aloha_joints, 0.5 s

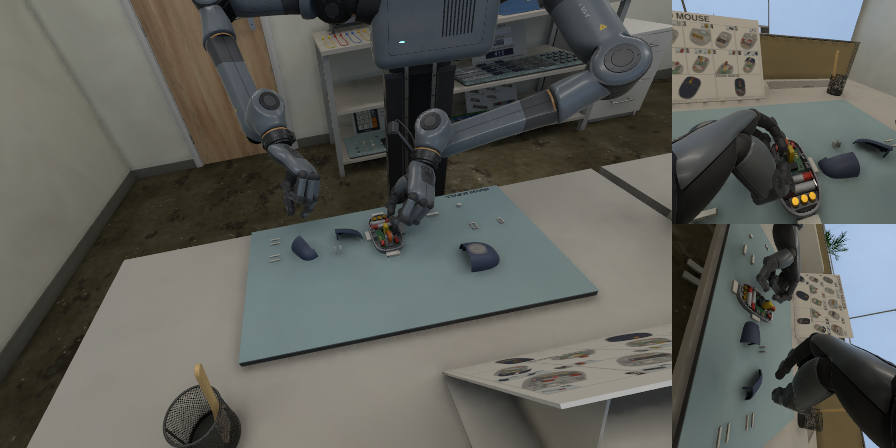R joints -33 98 -12 121 -33 -2 62, 446 -336 856, 48 -25 -84, 50 87 2, 4, tips 17 32 124, 25 61 125, 6 43 75, -13 40 66. L joints 48 29 -97 107 -15 -64 148, 438 -140 802, 17 -62 -76, -98 -21 -4, 6, tips 17 -30 107, 25 -62 109, 6 -44 75, -13 -40 66. Torso joints 643. Base. Camera 992 -180 1259, -77 -11 -63, -3 99 -14
[0.842, 0.507, -1.693, 1.861, -0.254, -1.121, 2.579, 0.06, 0.017, -0.030, 0.107, 0.025, -0.062, 0.109, 0.006, -0.044, 0.075, -0.013, -0.040, 0.066, -0.576, 1.704, -0.206, 2.108, -0.572, -0.044, 1.087, 0.04, 0.017, 0.032, 0.124, 0.025, 0.061, 0.125, 0.006, 0.043, 0.075, -0.013, 0.040, 0.066, 0.643, 0.000, 0.000, 0.000]

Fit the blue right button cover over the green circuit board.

[0.843, 0.506, -1.693, 1.860, -0.254, -1.122, 2.579, 0.06, 0.017, -0.030, 0.107, 0.025, -0.062, 0.109, 0.006, -0.044, 0.074, -0.013, -0.040, 0.066, -0.038, 1.631, -0.548, 1.737, -0.615, 0.749, 1.049, 0.04, 0.017, 0.032, 0.124, 0.025, 0.061, 0.125, 0.006, 0.044, 0.074, -0.013, 0.040, 0.066, 0.643, 0.000, 0.000, 0.000]
